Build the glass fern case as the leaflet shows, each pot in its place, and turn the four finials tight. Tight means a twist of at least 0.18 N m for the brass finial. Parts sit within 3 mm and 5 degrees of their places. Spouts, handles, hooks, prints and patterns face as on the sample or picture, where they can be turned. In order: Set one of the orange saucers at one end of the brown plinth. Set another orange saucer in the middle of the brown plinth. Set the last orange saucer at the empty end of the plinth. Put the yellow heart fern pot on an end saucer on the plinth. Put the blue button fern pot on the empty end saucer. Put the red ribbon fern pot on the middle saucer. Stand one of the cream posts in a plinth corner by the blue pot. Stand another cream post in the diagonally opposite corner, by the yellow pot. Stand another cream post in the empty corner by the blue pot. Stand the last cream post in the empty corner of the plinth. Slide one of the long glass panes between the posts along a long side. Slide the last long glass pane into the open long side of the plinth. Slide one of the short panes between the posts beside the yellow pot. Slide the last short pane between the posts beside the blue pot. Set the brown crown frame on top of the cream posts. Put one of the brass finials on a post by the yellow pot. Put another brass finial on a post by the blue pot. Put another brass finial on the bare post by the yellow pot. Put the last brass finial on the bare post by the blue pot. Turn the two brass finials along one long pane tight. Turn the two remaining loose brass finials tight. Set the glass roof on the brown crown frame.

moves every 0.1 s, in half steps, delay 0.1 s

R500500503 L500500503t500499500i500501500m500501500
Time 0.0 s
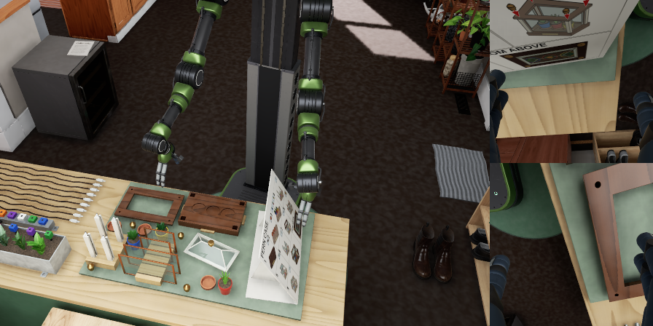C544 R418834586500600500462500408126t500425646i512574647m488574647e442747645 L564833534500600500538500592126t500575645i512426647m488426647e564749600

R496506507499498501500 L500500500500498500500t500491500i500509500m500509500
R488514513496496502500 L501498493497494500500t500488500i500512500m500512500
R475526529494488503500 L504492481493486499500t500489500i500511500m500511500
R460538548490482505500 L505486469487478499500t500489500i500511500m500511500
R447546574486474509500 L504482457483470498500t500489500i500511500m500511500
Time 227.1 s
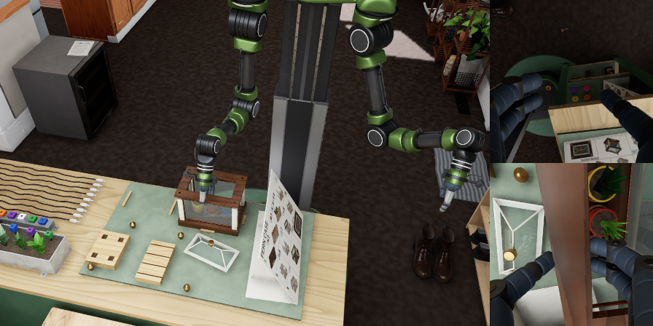C544 R464814532502600507522493597031t500477644i512524647m488524647e501773624 L674777497500600500456500410059t500539645i512462647m488462647e634764572

R499510504t500523492m500475490
R499514504
R497518503
R499520501
R499520501
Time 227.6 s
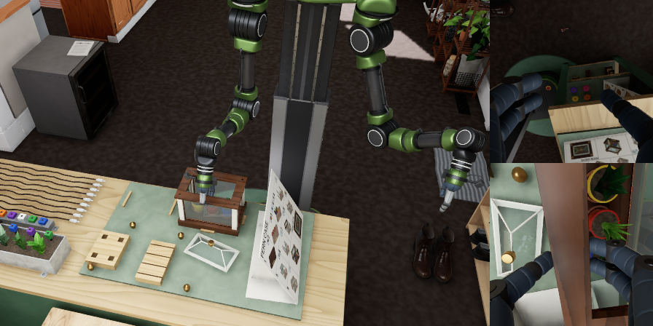C544 R464817532502600507522493597031t500476644i512523646m488523646e501773624 L674777497500600500456500410059t500539645i512462647m488462647e634764572

R499518501
R499514501
R499512501
hold
hold
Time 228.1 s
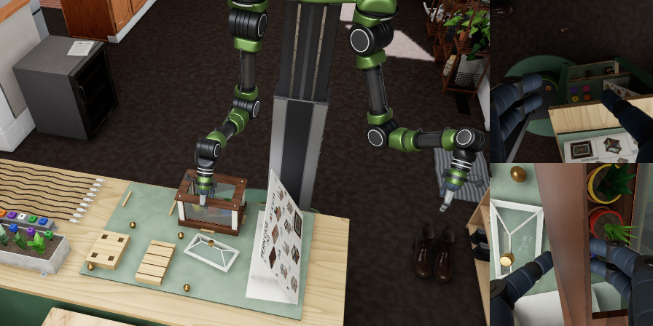C544 R464819532501600506522494597031t500476644i512523646m488523646e501773624 L674777497500600500456500410059t500539645i512462647m488462647e634764572

hold
R497510503500500500500t500519494i500482494m500482494
Rt500507498i500494498m500494498
Rt500499500i500501500m500501500
R499510504501500499500t500498500i500502500m500502500
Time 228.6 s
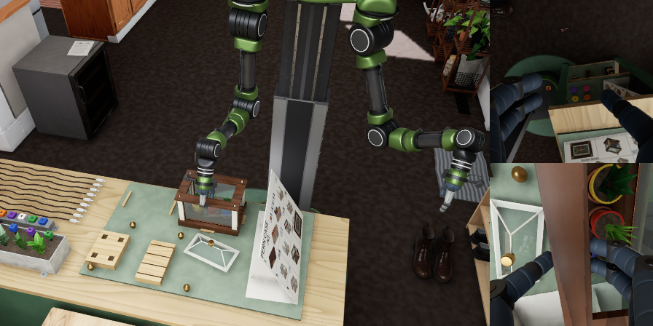C544 R464819532501600506522494597033t500475645i512525646m488525646e502773625 L674777497500600500456500410059t500539645i512462647m488462647e634764572

Rt500497500i500503500m500503500
Rt500496500i500504500m500504500
Rt500494500i500505500m500505500
R500500503t500496501i500504500
hold
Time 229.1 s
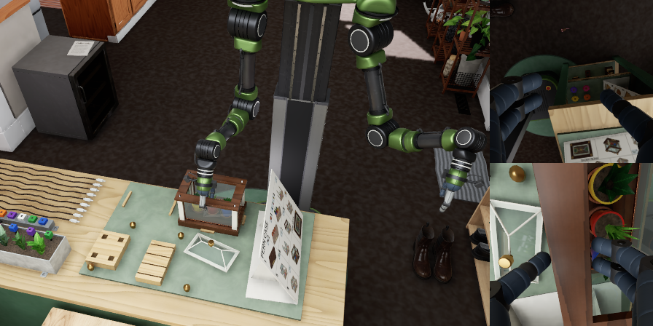C544 R464820532502600506522493597045t500468645i512530647m488530646e502773625 L674777497500600500456500410059t500539645i512462647m488462647e634764572

hold
R499500501t500496500i500505500m500505500
R499494501
R499486501
R497474500t500498500
R494464497500496500500t500504500i500496500m500496500
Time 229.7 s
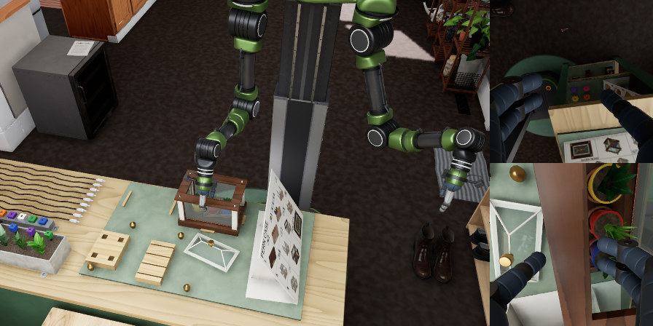C544 R464819532502600506522493597053t500464645i512535647m488535646e501773624 L674777497500600500456500410059t500539645i512462647m488462647e634764572

R487460488500490500500t500505500i500495500m500494500
R481466477500484500500t500505500i500495500m500495500
R468480461501474499500t500505500i500495500m500495500
R459494450500466497500t500505500i500495500m500495500
R451508441500458497500t500501500i500499500m500499500
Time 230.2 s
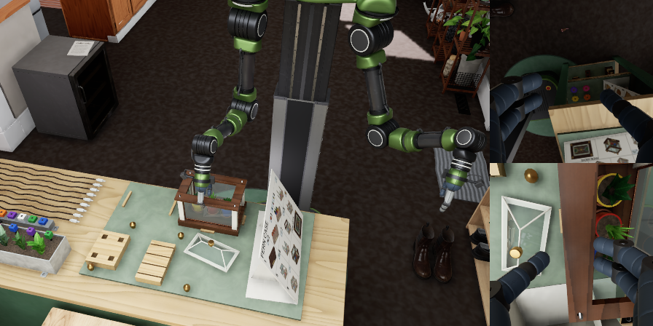C544 R461812528501600507512493599042t500470645i512529647m488529646e498772617 L674777497500600500456500410059t500539645i512462647m488462647e634764572

R447520439500452497500t500507498i500494499m500495499
R446534447500450497500t500502500i500498500m500498500
R446548455500450497500t500506499i500495499m500496499
R450562469497450497500t500499501i500500501m500501501
R453572480496450499500t500498501m500501501
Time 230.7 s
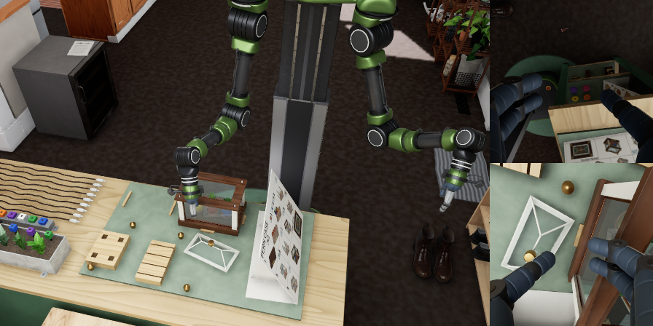C544 R451817517501600508482492598033t500475645i512525646m488525646e490770605 L674777497500600500456500410059t500539645i512462647m488462647e634764572

R456582494494450497500m500501501
R458586504493450499500
R461590513493450499500
R462588517491450497500
R468584519493454499500
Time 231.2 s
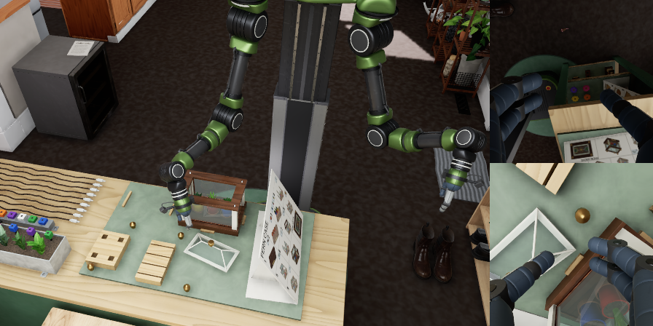C544 R442834515500600505446496584035t500473646i512525647m488526647e481766597 L674777497500600500456500410059t500539645i512462647m488462647e634764572

R471574519493458499500
R479558516494468500500
R485540513494478500500
R490522507
R496512504497494500500
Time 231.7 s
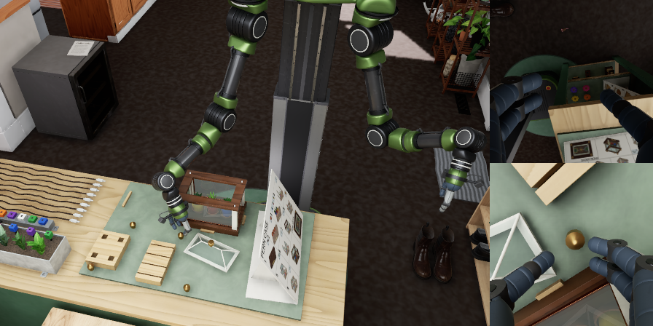C544 R437846518500600501428499570035t500473646i512525647m488526647e476763593 L673777497500600500456500410059t500539645i512462647m488462647e634764572

hold
hold
hold
hold
R499508501
R499514501
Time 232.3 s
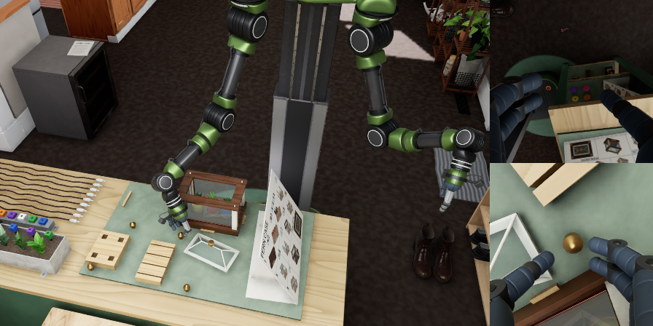C544 R436848518500600500427500568035t500473646i512525647m488526647e475763593 L673777497500600500456500410059t500539645i512462647m488462647e634764572

R499526501
R500534500501498499500
R500538500
R500536500
R499528501
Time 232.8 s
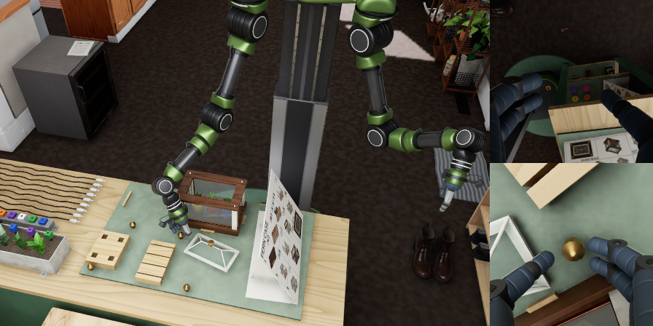C544 R436854518500600501426500567035t500473646i512525647m488526647e472760590 L673777497500600500456500410059t500539645i512462647m488462647e634764572

R499522501
hold
hold
hold
Rt500505500i500495500m500495500
Ri500494500m500494500
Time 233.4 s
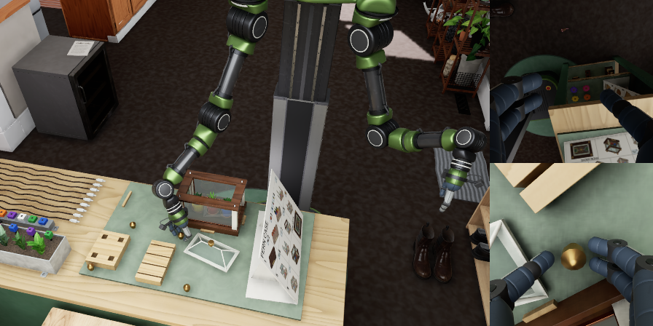C544 R436856518500600501426500567035t500474646i512525647m488526647e471759588 L673777497500600500456500410059t500539645i512462647m488462647e634764572

Rt500506500i500494500
Rt500506500i500494500m500494500
Rt500506500i500494500m500494500
Rt500506500i500494500m500494500
Rt500502499i500498499m500498499
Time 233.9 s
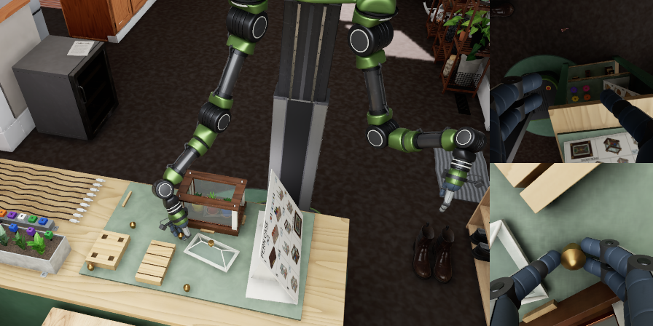C544 R436856518500600501426500567019t500481646i512517648m488518647e471759588 L673777497500600500456500410059t500539645i512462647m488462647e634764572

Rt500507497i500495498m500495498
Rt500511495i500491496m500492496
Rt500514494i500489496m500489496
R499500501
R499496501i500489496
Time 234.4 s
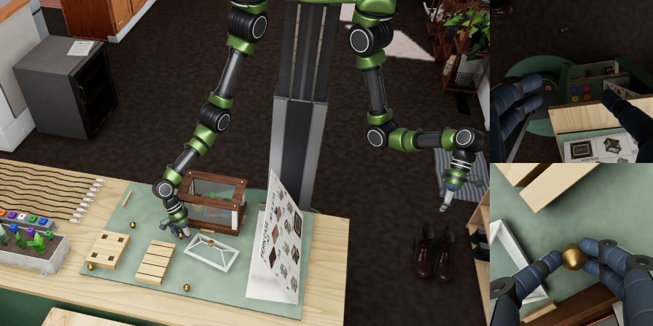C544 R436856518500600501426500567017t500483645i512516647m488517647e471759588 L673777497500600500456500410059t500539645i512462647m488462647e634764572

R500488503
R499474501
R499458501
R493436502500504500500
R490418505500506500500
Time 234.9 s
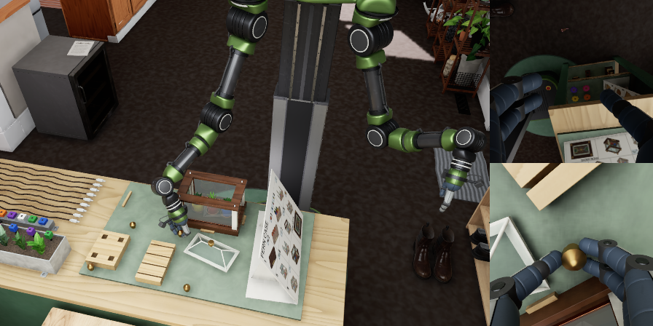C544 R436850518500600501426500567016t500483645i512516647m488517647e474762591 L673777497500600500456500410059t500539645i512462647m488462647e634764572

R486396506500508500500
R488382510500508500500
R489372520500510500500
R494370530500512500500
R501376548500514500500
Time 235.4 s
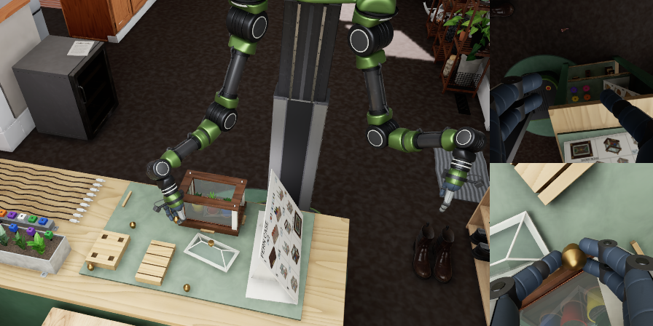C544 R434829520500600500430500571016t500483645i512516647m488517647e477765597 L673777497500600500456500410059t500539645i512462647m488462647e634764572

R508386562500514500500
R512404575500514500500
R514424579501512499500
R513446567501510499500
R510466551
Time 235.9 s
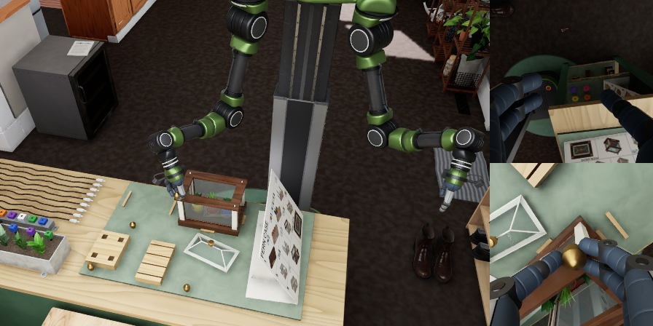C544 R436808533500600500437500578016t500483645i512516647m488517647e483769606 L674777497500600500456500410059t500539645i512462647m488462647e634764572

R505482530
R502494516
hold
hold
hold
